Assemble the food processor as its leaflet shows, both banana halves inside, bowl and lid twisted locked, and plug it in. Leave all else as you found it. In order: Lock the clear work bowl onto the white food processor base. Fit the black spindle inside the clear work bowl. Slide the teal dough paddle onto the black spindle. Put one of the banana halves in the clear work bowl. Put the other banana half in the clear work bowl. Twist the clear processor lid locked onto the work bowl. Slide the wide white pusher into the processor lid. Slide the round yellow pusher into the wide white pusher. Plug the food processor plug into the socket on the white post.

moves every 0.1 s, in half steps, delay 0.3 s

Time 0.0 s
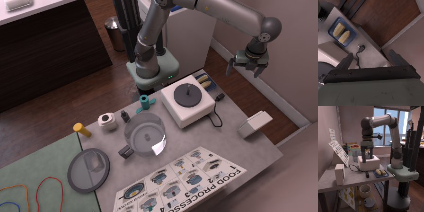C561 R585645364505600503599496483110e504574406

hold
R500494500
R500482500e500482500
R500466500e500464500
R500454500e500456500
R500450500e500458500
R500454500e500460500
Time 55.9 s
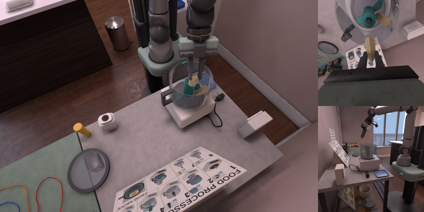C561 R524608334500591458600500500021e497545444

R500554500
R500558500
R500558500
R500556502
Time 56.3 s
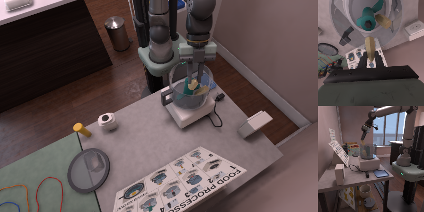C561 R525615334500590457600500498021e497545444

R500556502
R502550500
R502542500
R500532500
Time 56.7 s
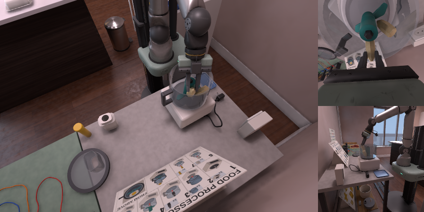C561 R525628334500590457600500499021e497545440

R500522500
R500512500
hold
hold
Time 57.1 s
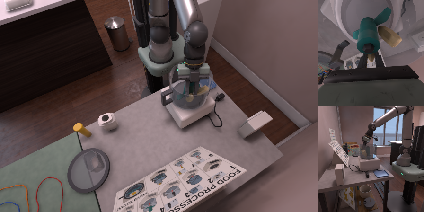C561 R525638334500590457600500499021e497545436

hold
R500500500500500500515
hold
hold
hold
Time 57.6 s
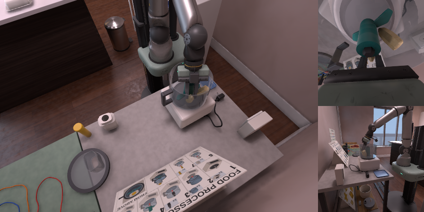C561 R525639334500590457600500499021e497545435

hold
hold
R497474512500500500540
R497448524500498500540
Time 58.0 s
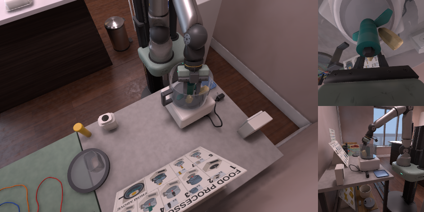C561 R525640334500590457600500499036e497545435

R489426530498494500529e507500571
R478418528500492500500
R455420519500492500500
R434430504500490500500
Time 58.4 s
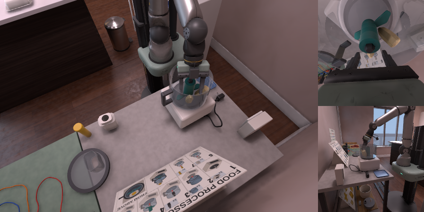C561 R524634337500590457600500499077e497545441

R415454484500488500500
R407478468500488500500
R404498459500490500500
R405510455500488502500
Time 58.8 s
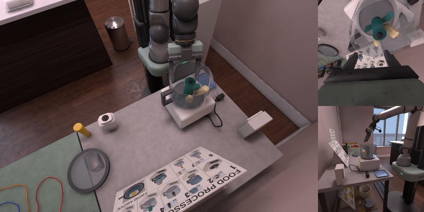C561 R515616341503590456600500506080e497546454

R409518450498488502500
R411524448498488500500
R413528449498488500500
R413534447498488502500
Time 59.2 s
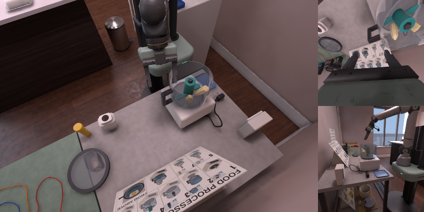C561 R494614333507590457599500516080e494545447

R415536447498488502500
R419538448498488500500
R420540446500488500500
R420542446500488500500
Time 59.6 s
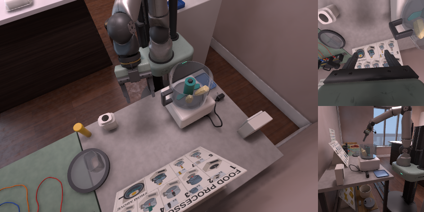C561 R474621321512589456597500525080e490546431

R420544446498488502500
R421546446498488502500e444538427
R424548445498488500500
R423548447498488500500
